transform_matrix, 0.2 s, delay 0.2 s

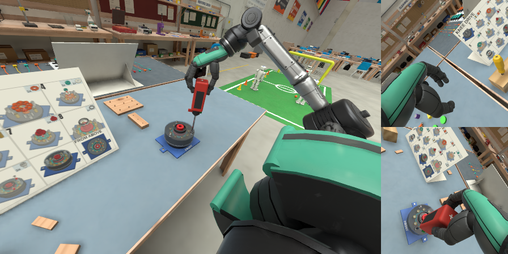R 390 -452 1058, -1 0 -100, 76 65 -1, 35, tips 21 19 125, 22 70 125, 6 69 125, -10 43 56, -22 42 51. L 373 431 1121, 17 -6 -98, -92 34 -18, 40, tips 15 -19 125, 23 -75 126, 6 -74 125, -10 -41 66, -21 -39 60. Base. Head -50 31. Camera 147 -71 1240, 43 -66 -61, -76 -64 16
right matrix: -0.654 0.757 -0.007 0.390 0.757 0.654 -0.002 -0.452 0.003 -0.006 -1.000 1.058; gripper: 0.035; thumb: 0.021 0.019 0.125; index: 0.022 0.070 0.125; middle: 0.006 0.069 0.125; ring: -0.010 0.043 0.056; little: -0.022 0.042 0.051
left matrix: -0.342 -0.924 0.169 0.373 -0.940 0.336 -0.061 0.431 -0.001 -0.180 -0.984 1.121; gripper: 0.040; thumb: 0.015 -0.019 0.125; index: 0.023 -0.075 0.126; middle: 0.006 -0.074 0.125; ring: -0.010 -0.041 0.066; little: -0.021 -0.039 0.060
base: 0.000 0.000 0.000
head: -0.881 0.533

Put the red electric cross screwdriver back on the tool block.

right matrix: -0.812 0.583 -0.006 0.389 0.583 0.812 -0.003 -0.450 0.003 -0.007 -1.000 1.065; gripper: 0.018; thumb: 0.026 0.061 0.108; index: 0.020 0.049 0.119; middle: 0.005 0.051 0.117; ring: -0.010 0.043 0.055
left matrix: -0.342 -0.924 0.169 0.372 -0.940 0.336 -0.062 0.433 0.000 -0.180 -0.984 1.120; middle: 0.005 -0.074 0.125
head: -0.879 0.533
